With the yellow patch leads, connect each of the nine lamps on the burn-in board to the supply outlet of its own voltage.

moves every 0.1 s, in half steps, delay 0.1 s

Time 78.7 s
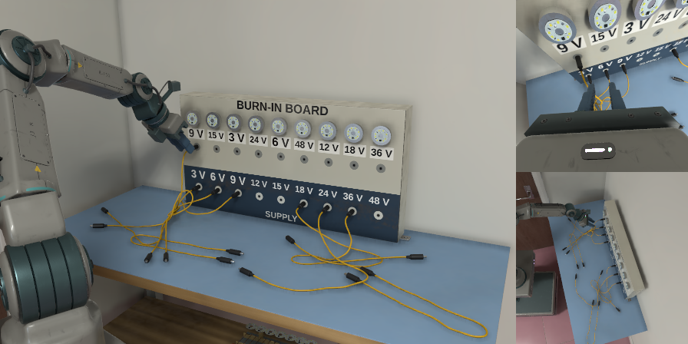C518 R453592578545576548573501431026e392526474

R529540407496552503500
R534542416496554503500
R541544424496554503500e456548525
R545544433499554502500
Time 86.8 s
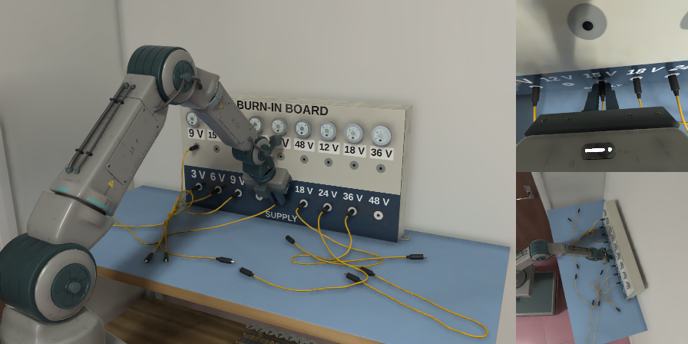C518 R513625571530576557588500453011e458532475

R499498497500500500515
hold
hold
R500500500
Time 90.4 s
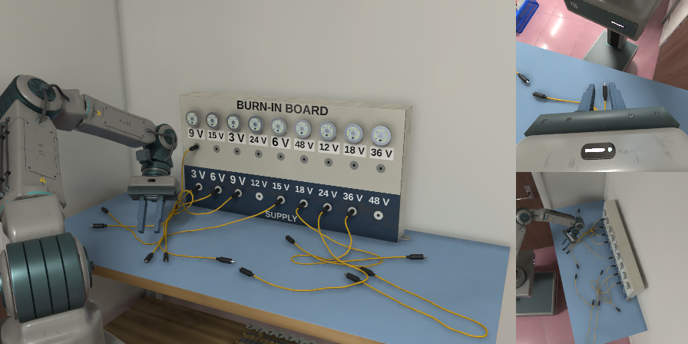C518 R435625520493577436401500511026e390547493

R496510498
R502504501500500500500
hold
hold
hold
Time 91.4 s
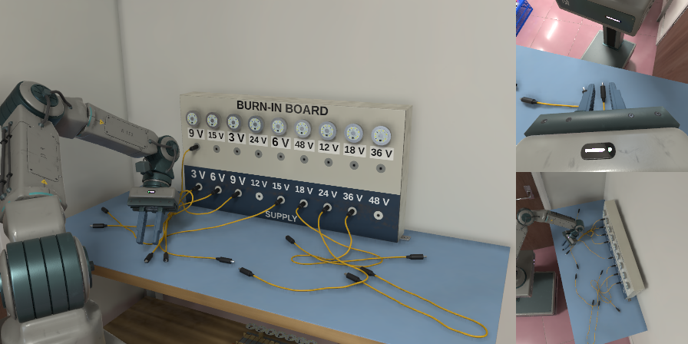C518 R435632520491576436401500514026e390551495

R501540498
R503528499
R500512500
R500504500
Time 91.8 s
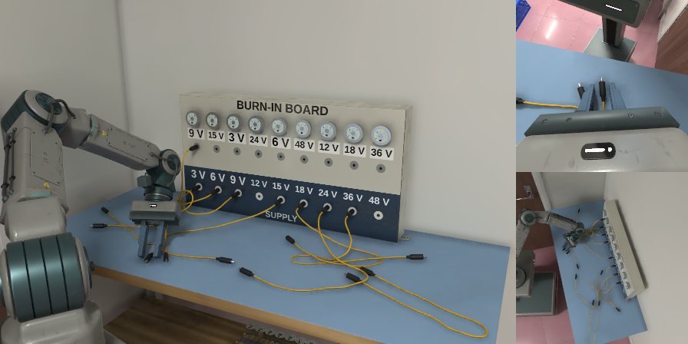C518 R435640520491576436401500515026e390555497

R500500500
R500500500500500500474
hold
hold
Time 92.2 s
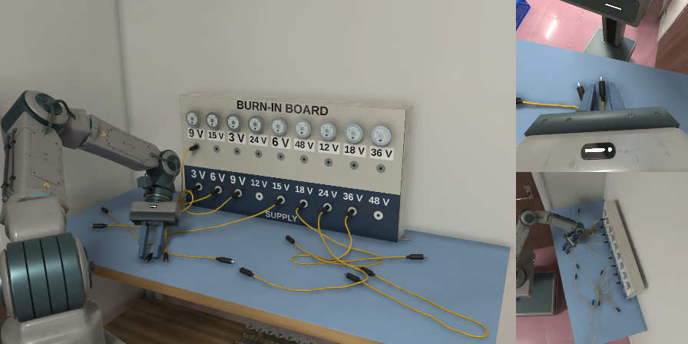C518 R435640520491576436401500515012e390555497

hold
hold
hold
R502474501502496501500
R508450502502488501500
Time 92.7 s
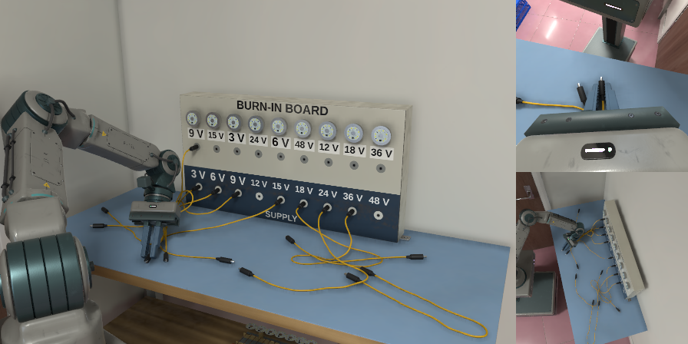C518 R435640520491576436401500514011e390555497

R515446505502470501500
R521456511500454500500
R524464515500448500500
R529468515502446501500
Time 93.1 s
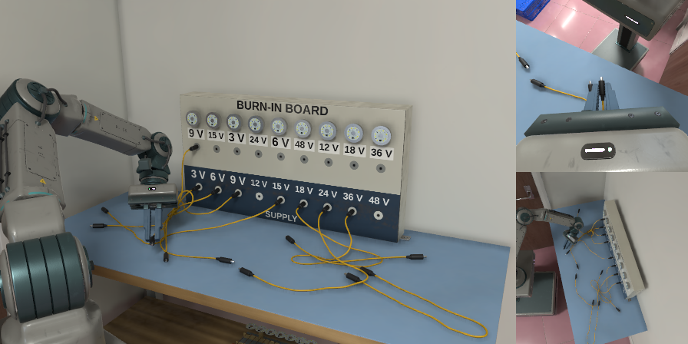C518 R438629521507577437401500488011e389549493

R531470518502446501500
R532472521503446499500
R533474524503446499500e483480476
R534474526500446500500
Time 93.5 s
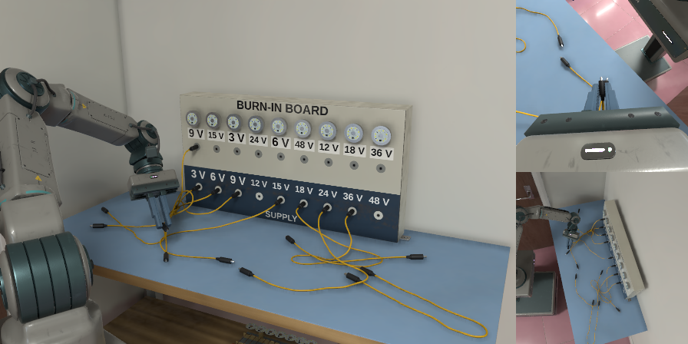C518 R445623526531578446414500450011e386544488

R536474532500446500500
R538472535502446501500
R541472539502446501500
R542472541500446500500
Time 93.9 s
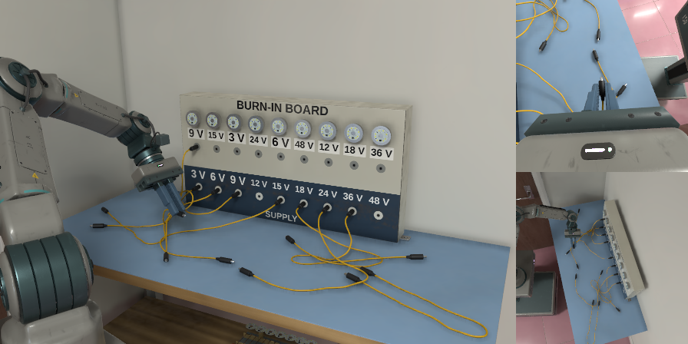C518 R453617533550579464441500419011e385539483

R543476544500446500500
R544478545500446500500
R546480546500446500500
R546484546502446501500
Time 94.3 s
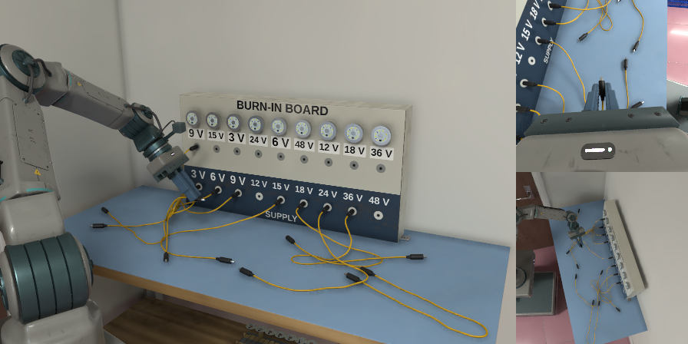C518 R463611542560578486479500402011e389533479

R546490546502448501500
R545496543500448500500
R544502541500446500500
R542510537502446501500
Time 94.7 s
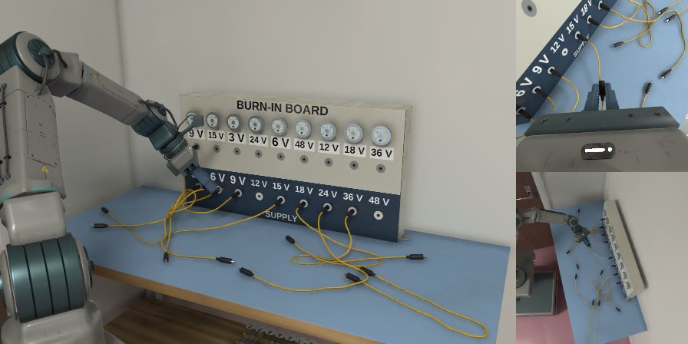C518 R473610552561578511519499402011e397527477

R541518534502446501500
R541526530503446499500
R540530527503446499500
R538534526502446501500
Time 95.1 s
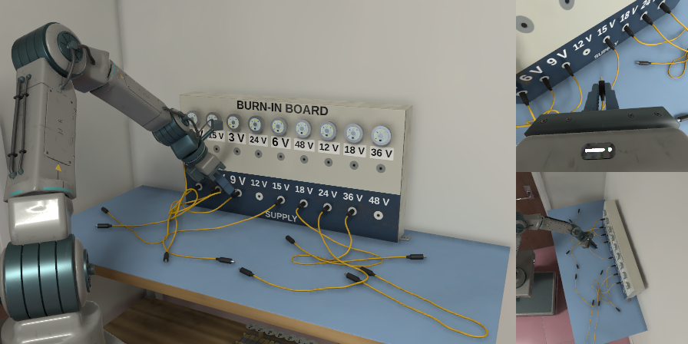C518 R482614560552578535557500418011e410523476

R536540525502450501500
R535540524502452501500
R533534528502460501500
R534526531504472502500
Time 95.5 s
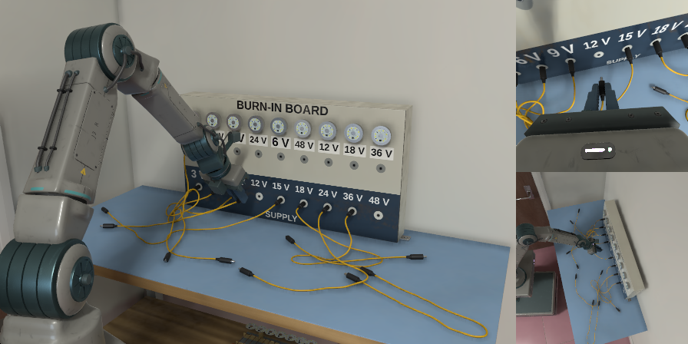C518 R490622566536577552583499444011e433523475

R525516526502484501500
R513506518502494501500
hold
R501500503
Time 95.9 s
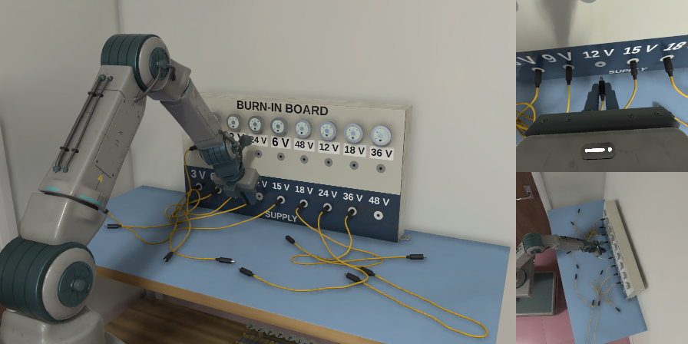C518 R494625571530576557588500453011e447526475

hold
hold
hold
R507500513504500497500
R514502525509500496500
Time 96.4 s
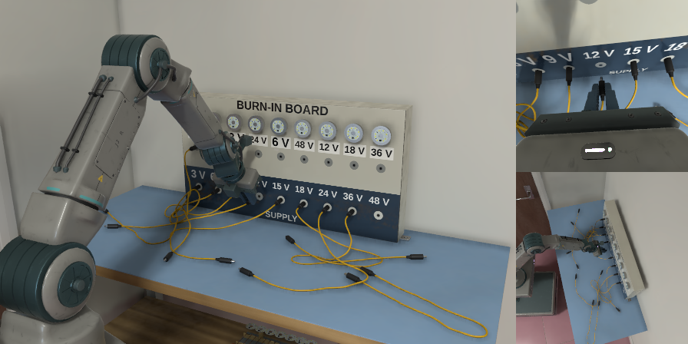C518 R494625571530576557588500453011e448527475

R513502527
R512500520
R513498518
R511500517
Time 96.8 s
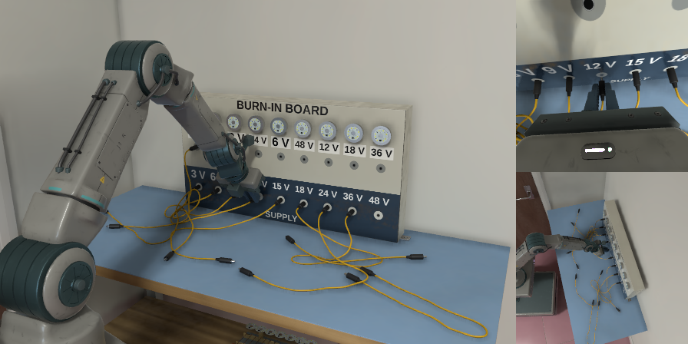C518 R497625576532574560588500453011e448530478

R507500513
hold
hold
R508500515
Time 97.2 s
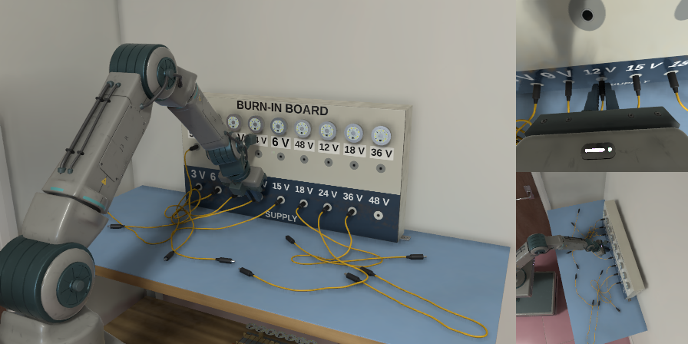C518 R498625578532574559588500453011e450531479

R511500522
R511500522
R507498513
R504498506
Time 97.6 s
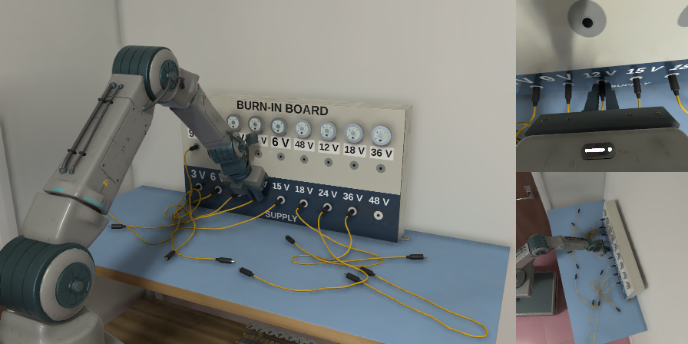C518 R499625579531575558588500453011e451532479

R499498497
R497498496504500497500
hold
R499498497
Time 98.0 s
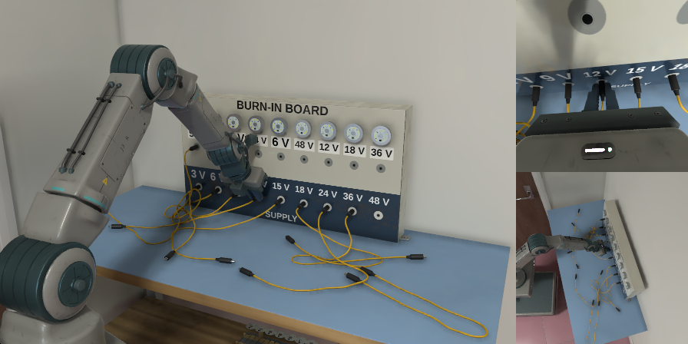C518 R499625579532573560588500453011e450531479

hold
R499498497500500500515
hold
hold
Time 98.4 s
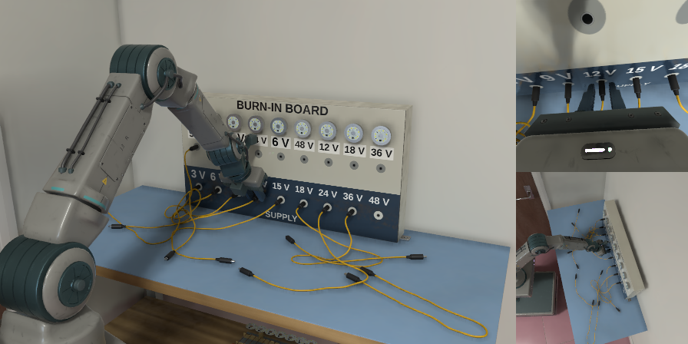C518 R499625578532573560588500453026e450531479

hold
R499496497
R492480485
R484460469500498500500
R483442451497490501500
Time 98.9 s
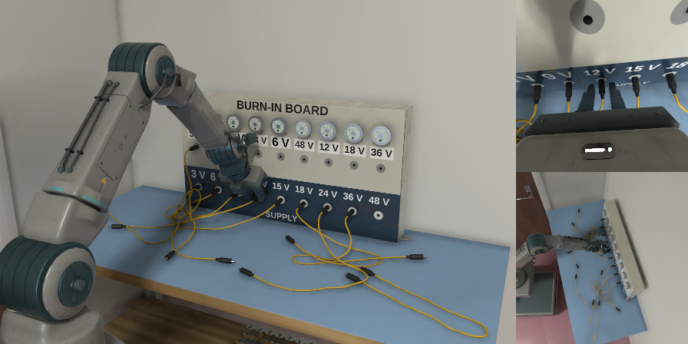C518 R498623577532573560588500453026e449529477

R486432439494480504500
R494436432494474504500e555460398
R499442432492468503500e549470404
R497456431491462504500e549480408
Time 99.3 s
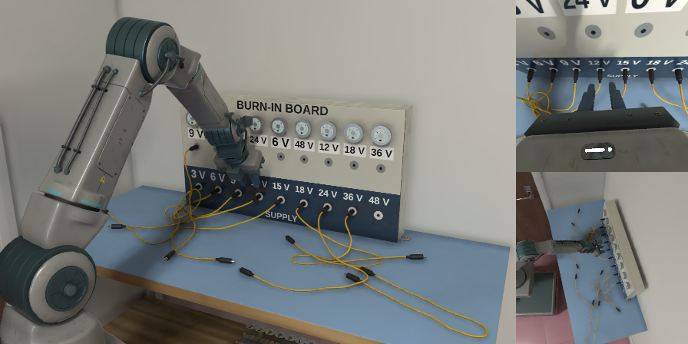C518 R495610564524576561593500464026e455519459

R502468427491460504500e549490413
R502488425492458503500
R501508428495456502500
R502526427497456501500
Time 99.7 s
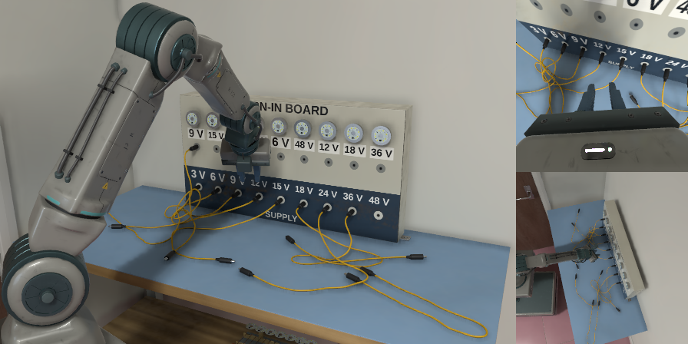C518 R494604549505580560600500493026e465517441

R502536425500456500500
R501542424502456501500
R500546421502456501500
R495542417504456502500
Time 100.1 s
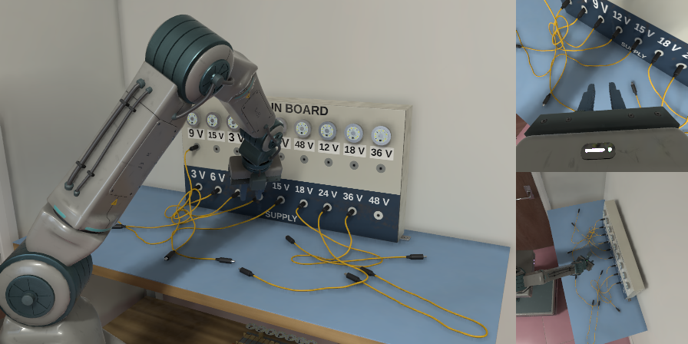C518 R494611532485581557597499526026e479523425

R491536412505458503500
R490534410504458505500
R490534410504458505500
R491536426504466505500
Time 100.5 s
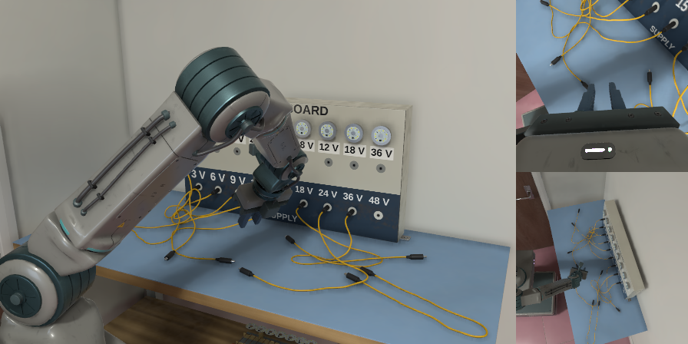C518 R493620513466579552583500555026e490533409

R492536446503476504500
R495530470502486501500
R498520490
R499510497
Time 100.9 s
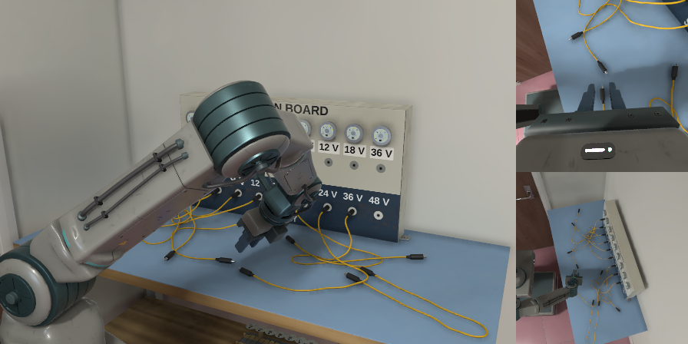C518 R491627501455576546571499570026e495541400

hold
hold
hold
hold
R502516501
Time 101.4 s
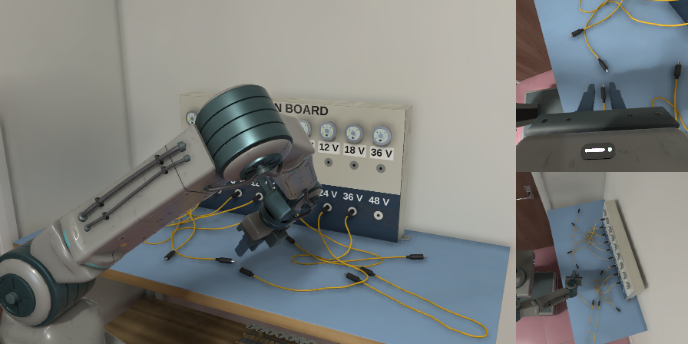C518 R491629501455576546571500570026e495542400

R502534501500502500500
R500546500
R498548499
R500542500
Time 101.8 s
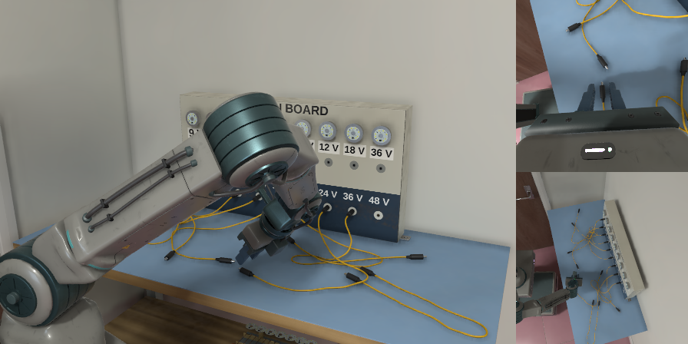C518 R491635501455576546571500570026e498545401

R502528501
R500514500
hold
hold
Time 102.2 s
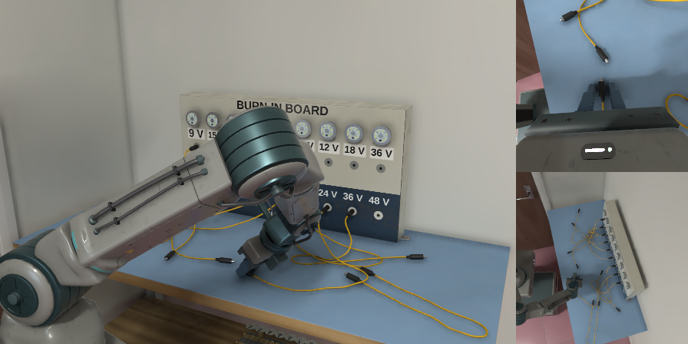C518 R491641501455576546571500570026e501548402

R500500500500500500474
hold
hold
hold
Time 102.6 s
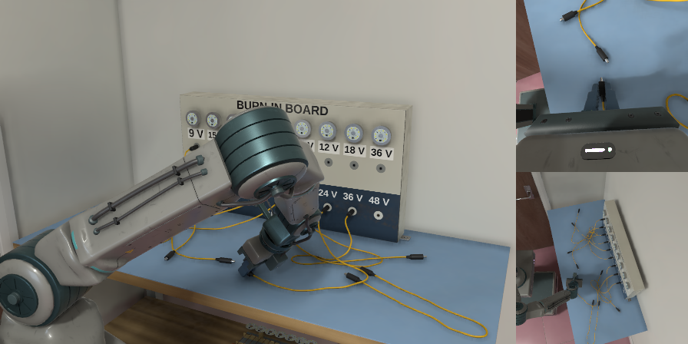C518 R491641501455576546571500570011e501548402

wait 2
R500474504500504500500
R500446513500508500500
R496436538498522499500
R493438566499536502500
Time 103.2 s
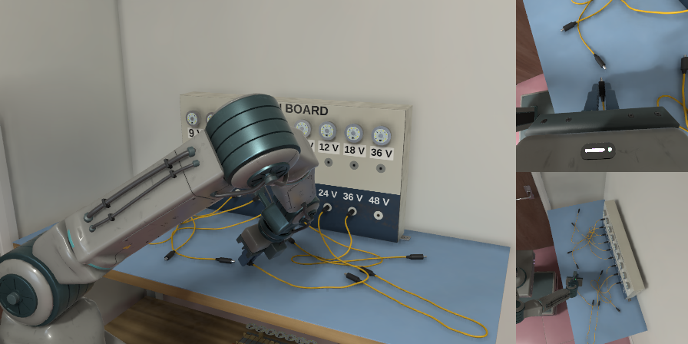C518 R492634503458577549575500566011e498545402

R492444581499542502500
R498450584500544500500
R500452588500544500500
R504454589500544500500
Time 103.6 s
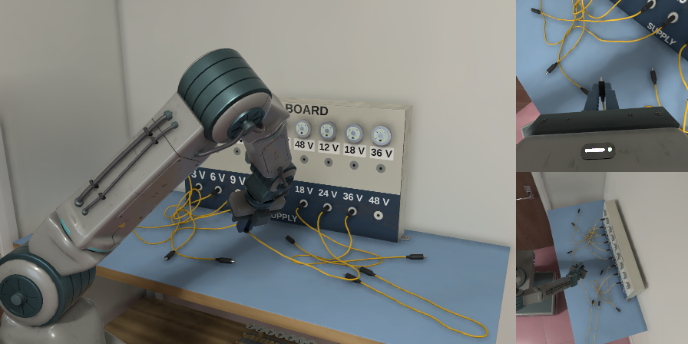C518 R491622521475577559592500539011e489532412

R506454590500544500500
R507454591500544500500
R506454586500542500500
R504456581499542497500
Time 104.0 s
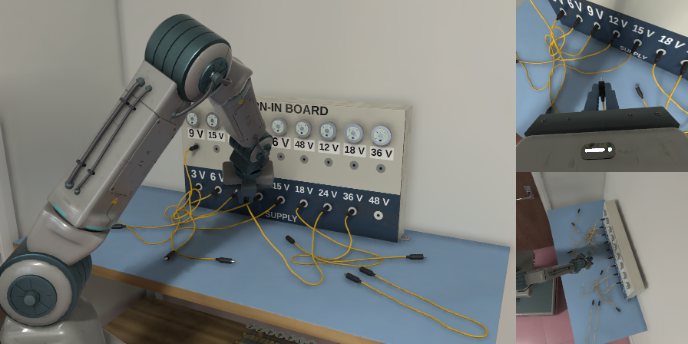C518 R492612541495577564600501507011e476521429

R503456573499542497500
R501456568500542500500e416480572
R499460563500542500500e424490565
R500462561499542497500e427498564
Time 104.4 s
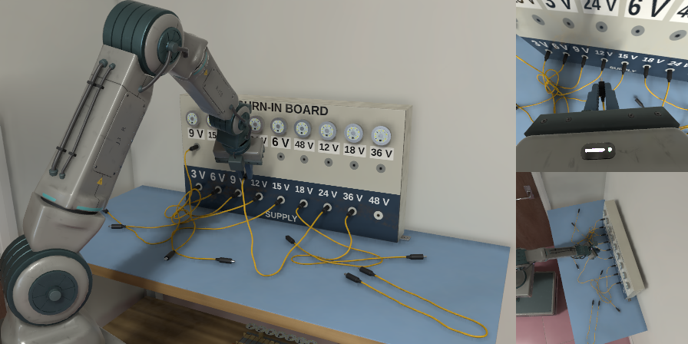C518 R492602557515577562597501475011e458515447

R504468558499534497500
R511478553499524497500
R515492537500514500500
R510498521
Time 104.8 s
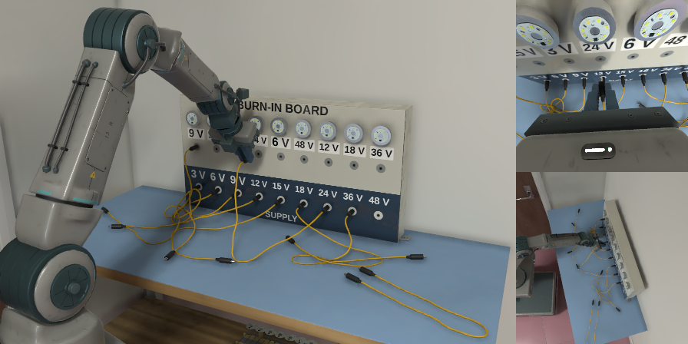C518 R493595569529577557589500454011e446516459

R505500507
hold
hold
R500500500
hold
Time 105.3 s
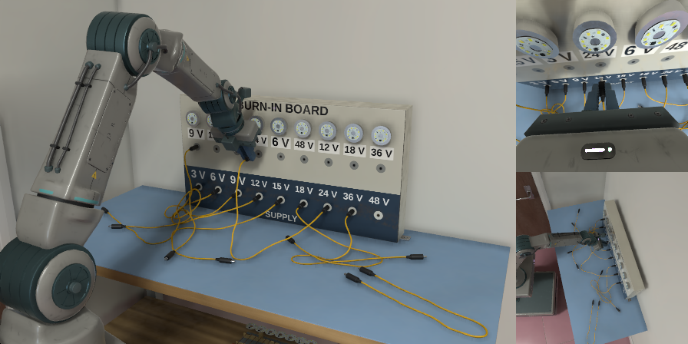C518 R494595571530577557588500453011e446518462

hold
R507500513500502500500
R514500525501502498500
R516502526
R512500520
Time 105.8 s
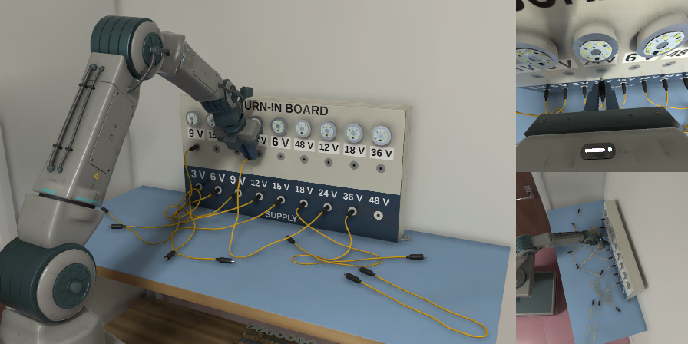C518 R496595574531576557588500453011e447519464

R511498519
R511500519
R507498513
hold
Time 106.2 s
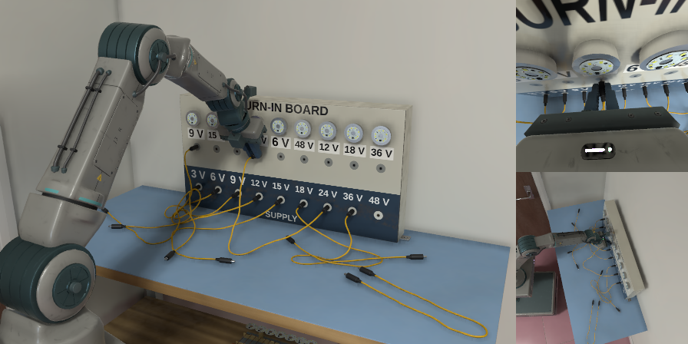C518 R498595578531577556588500453011e449522468

R504500506
hold
R505500507
R508500515
R511500522
R511500522
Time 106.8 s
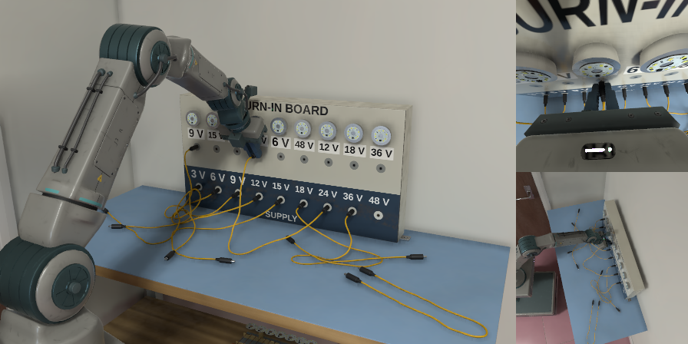C518 R498595578530577556588500452011e449523469

hold
R504498506
R499498497
R497498496
